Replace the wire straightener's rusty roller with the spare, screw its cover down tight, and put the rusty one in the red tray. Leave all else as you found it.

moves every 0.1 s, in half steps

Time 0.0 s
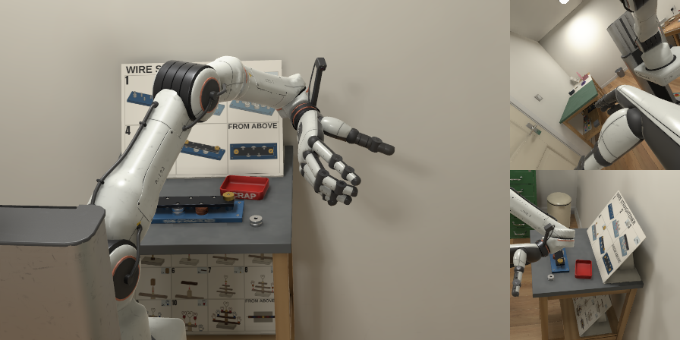C526 R547687626582529450448501415136t521485675i530648677m506649678r482650673l460647646e462636604

R499498497
hold
Ri501500500m501500500r500485502l500497502
Ri503500500m502500500r501441491l502469509
Ri503500500m503500500r502416458l509424494
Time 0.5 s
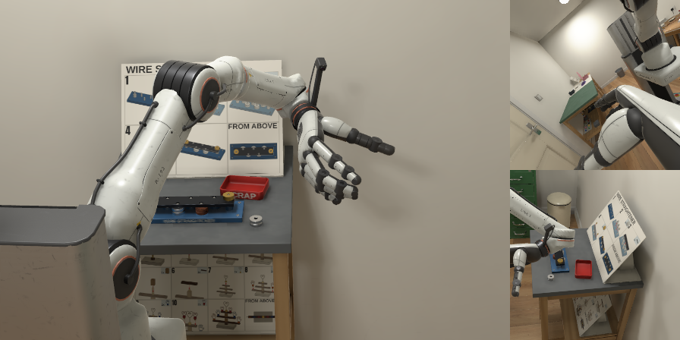C526 R547687626582529450448501415136t521485675i532648677m507649678r483607670l462626654e462636604

Rr503430425l510414454
Rr502470440l506446436
Rr501494471l501487452
Ri501500500r501500495l500502479
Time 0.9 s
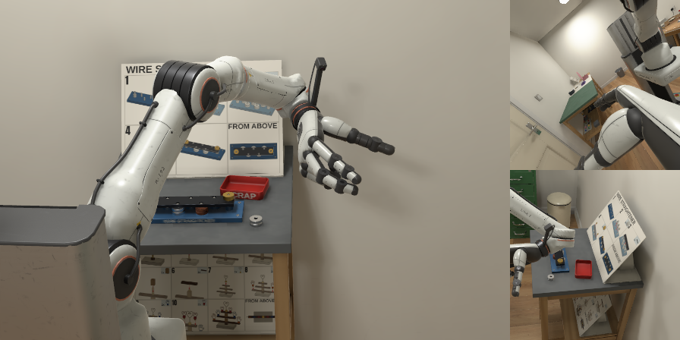C526 R547687626582529450448501415136t521484675i533648677m509649678r485557601l469555591e462636604

Ri501498501r501500493l501501491
R492498503496494503500t500506501i500491501m500494500l501500495
R482496509493486506500t500511502i500486501m500488500
R466492517487476514500t500512501i500488500m500488500
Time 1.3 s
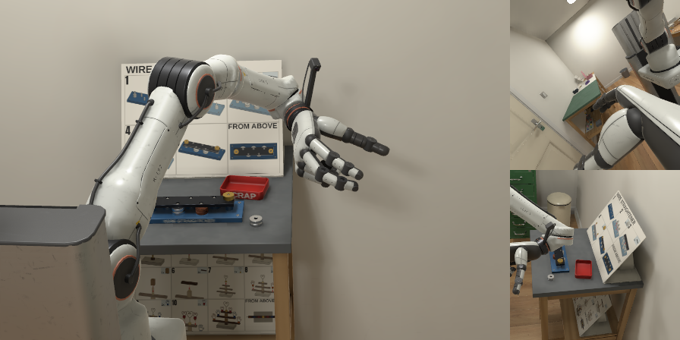C526 R545686628584530455454495411124t522493677i533636678m509640678r486557594l470555584e460634604

R451488526479464521500t500513500i500490499m500488500
R440486534476454524500t500510500i500489500m500488500
R435486536472448527500t500511500i500488500m500488500
R434486538471448529500t500512500i500487500m500488500
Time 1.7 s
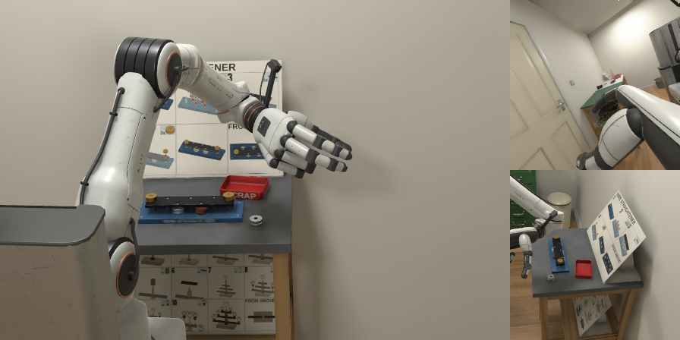C526 R532684637589541480492471405095t521507677i534622678m509625678r486557594l470555584e447622598

R438484539471448529500t500510500i500488500m500488500
R439484540471448529500t500510500i500495500m500489500
R440484538471448529500t500508500i500497500m500495500
R439484540473448529500t500503500m500497500
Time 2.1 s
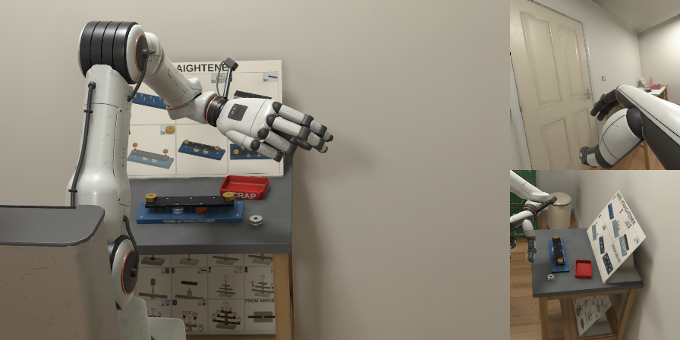C526 R518682648581558504537454419073t521519677i533613678m509614678r486557594l470555584e435611586

R441484541473450529500t500503500
R443482542471448529500t500503500i500497500m500497500r500500499
R445482543471446529500t500513499i500493500m500492499r500500496l500501497
R445482543473446529500t500503500i500498500m500498500r500500499l501500500
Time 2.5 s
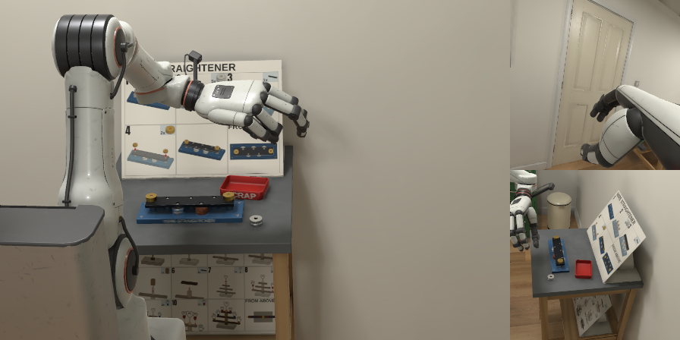C526 R507681658565574517569451447065t522524677i533610678m509610678r486557593l470556584e429603570

R444482545472446531500t500497500i500502500m500502500r500500501l500500501
R446482545472446531500
R448482546473446529500l500500501
R447484548473446529500i500501500
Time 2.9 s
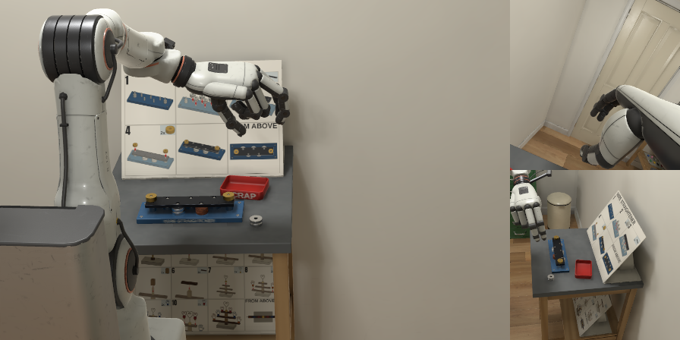C526 R491679670535592518593465497069t521521677i533612678m509612678r486557594l470555585e427600558

R448484551472448531500
R450484550475450530500
R454484547478450527500
R460486539481458522500
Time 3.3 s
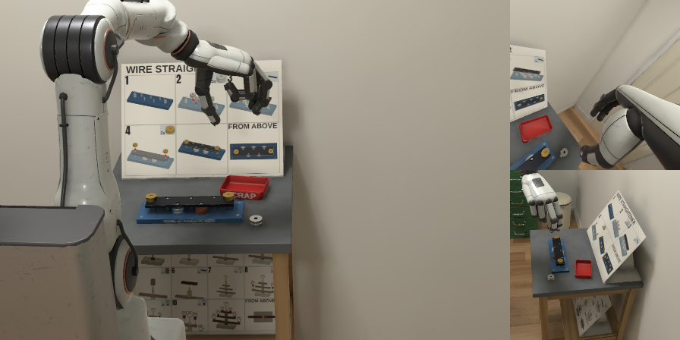C526 R479677680510599507592488537070t521521677i533612678m509612678r486557594l470555585e428600557

R470488530484468519500
R479494521491478515500
R490496513496488509500
R496496505497494505500
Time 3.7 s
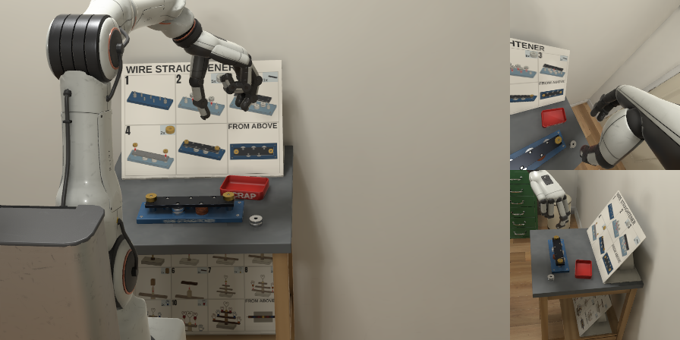C526 R474676684501600500586499551070t521521677i533612678m509612678r486557594l470555585e429601562

R497496501
R500498500501498503500
hold
hold
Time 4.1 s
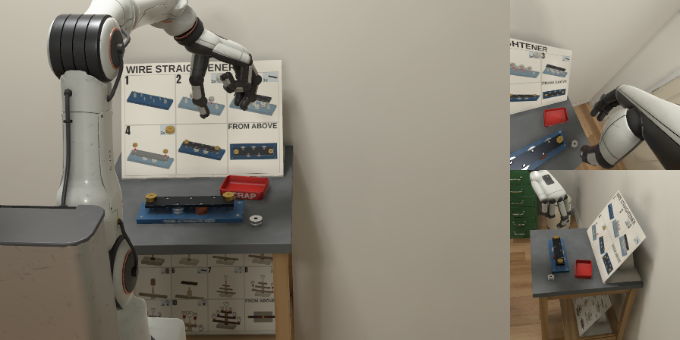C526 R474675684500600500585500553070t521521677i533612678m509612678r486557594l470555585e430601562

hold
hold
hold
R500498496
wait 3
R501502498
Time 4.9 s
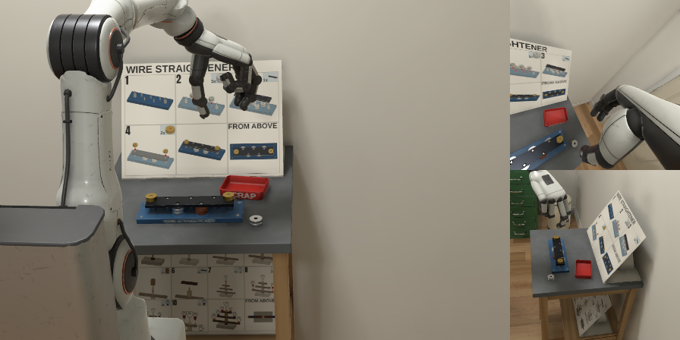C526 R474675684500600500585500552070t521521677i533612678m509612678r486557594l470555585e430601562

R501514498e500516500
R501532498e500534500
R499544497e500544500
R499550497e500544500
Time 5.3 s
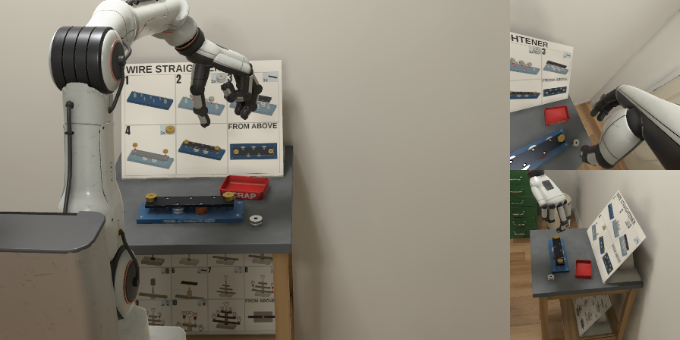C526 R474682684500600500585500552070t521521677i533612678m509612678r486557594l470555585e430607562

R501548498e500542500
R501542498e500542500
R501536498e500542500
R501536498e500540500
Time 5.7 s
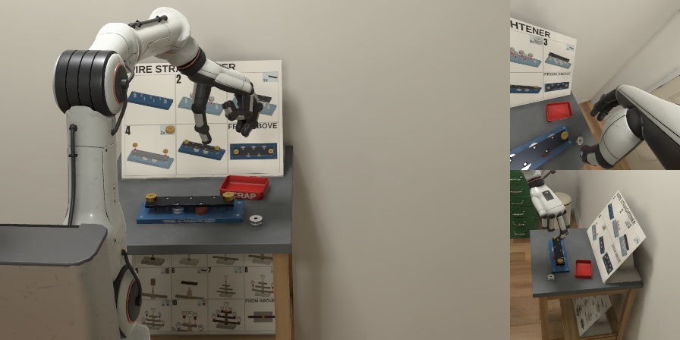C526 R474692684500600500585500552070t521521677i533612678m509612678r486557594l470555585e430616562

R501538498e500540500
R501536498e500540500
R499526497e499540497
R499510497e499524497
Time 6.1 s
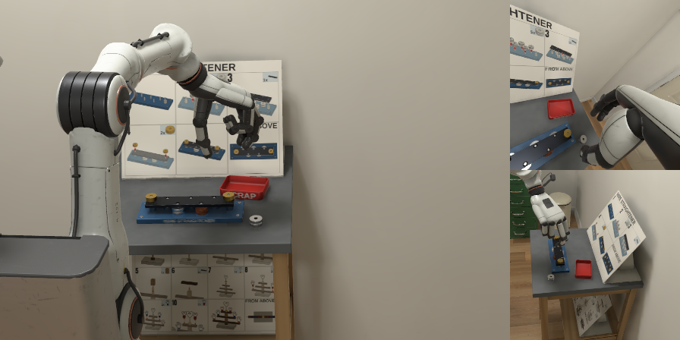C526 R474700684500600500585500552070t521521677i533612678m509612678r486557594l470555585e430625562

hold
hold
hold
hold
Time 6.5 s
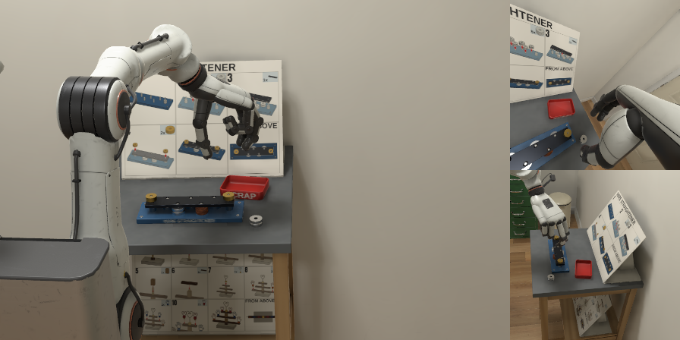C526 R474700684500600500585500553070t521521677i533612678m509612678r486557594l470555585e429626561

R501514503t500503500i500498500m500498500
R499532506t500508500i500492500m500492500
R498556514500502500500t500512500i500488500m500488500
R497572521501502498500t500511500i500488500m500488500
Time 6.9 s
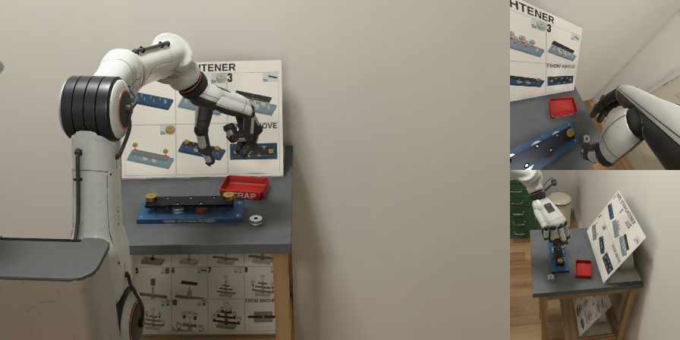C526 R473707686500600500585500552055t521528677i533604678m509604678r486557594l470555585e430626564

R498586523t500505499i500498499m500498499
R499586522t501522495i499489498m500490497r499500497l500500497
R499574517t500502500i500498500m500498500r499500500l501500500
R499554511t501509498i500495499m500495499r500500499l500500499
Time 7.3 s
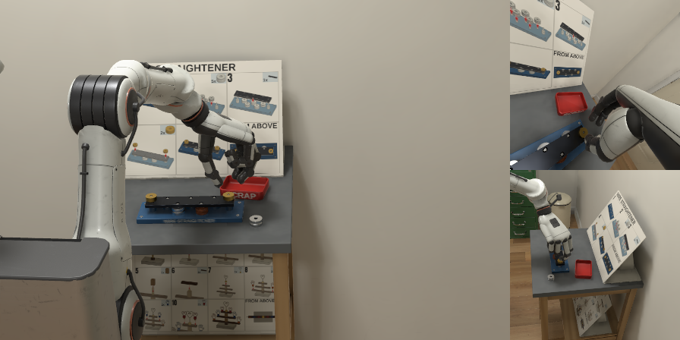C526 R473724691500600499586500552031t522543674i533595677m509596676r486557592l470556583e431629573

R501536503t502523493i499487497m500487496r500501497l500501498
R501522498t499495501i500502501m500502501r500500501l500500501
R501510498
R501504498500502500500
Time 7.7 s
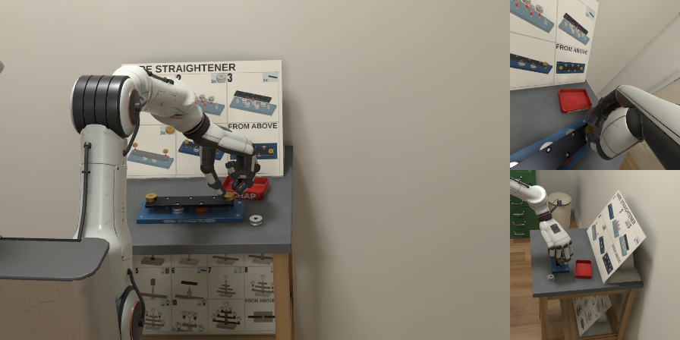C526 R473731692500600500586500552020t522549674i533591677m509591676r486557592l469556583e431630575

hold
hold
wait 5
R498500499
R496504498
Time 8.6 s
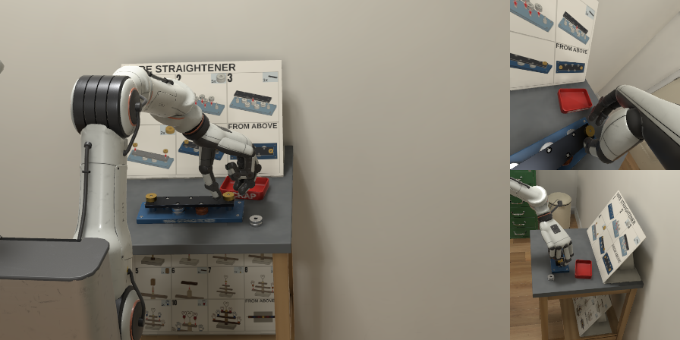C526 R473732692500600500586500551039t521537676i533597678m509597678r486557594l470555585e431630576

R496506498
R499506497
R501506498
R501508498
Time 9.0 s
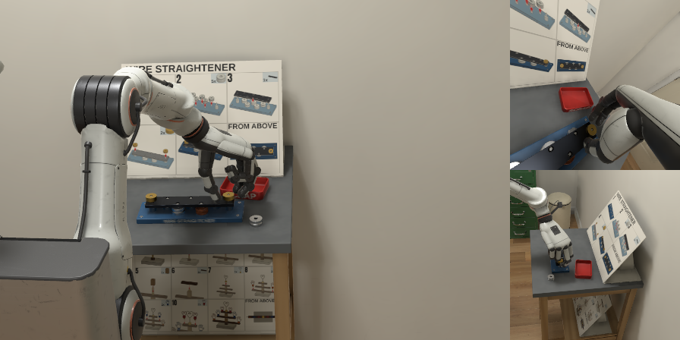C526 R473734692500600499586500551039t521537676i533597678m509597678r486557594l470555585e431631576

R501508498
R501498498
Rt501499501
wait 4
R504500497t501499500
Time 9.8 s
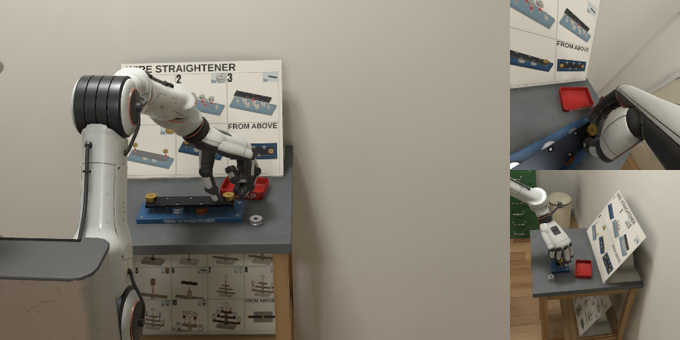C526 R473734692500600499586500551039t521536677i533597678m509597678r486557594l470555585e431631577

R527498495
R549494494
R556496504
R544496518
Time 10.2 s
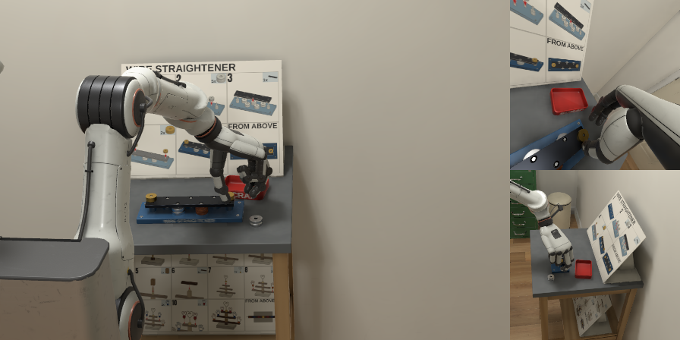C526 R479733691500600499586501551044t521531677i533597678m509597678r486557594l470555585e434631577

R526496534t502506499
R506496545t504507499
R480498539t507506499
R461498526t510504500
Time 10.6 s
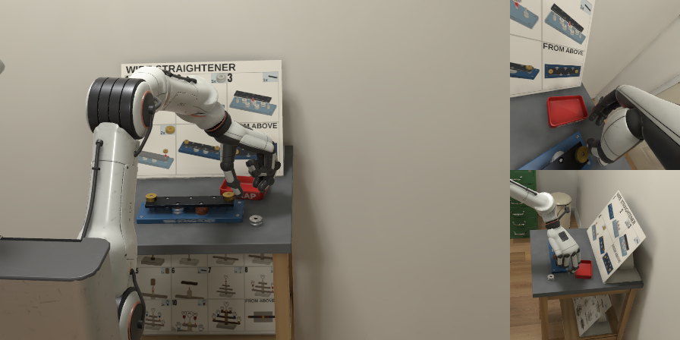C526 R484733698500600499586501552037t515538676i533597678m509597678r486557594l470555585e435635583

R453498502t508498501
R456498482t505495501
R471498462t501491502
R492500455t497491502
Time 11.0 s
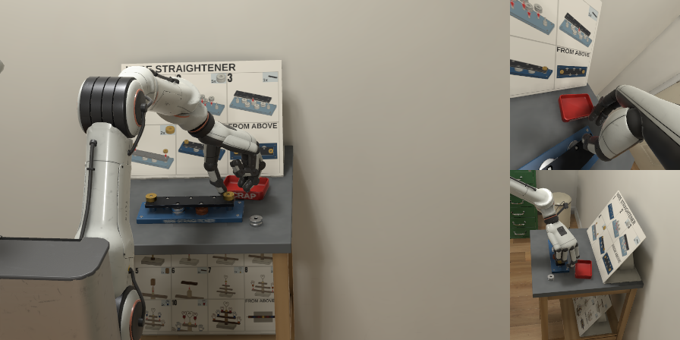C526 R475733697501600500586500551036t528540676i533597678m509597678r486557594l470555585e432633581

R519500460t495494501
R537498473t494497500
R544498496t494501500
R543498518t495505499
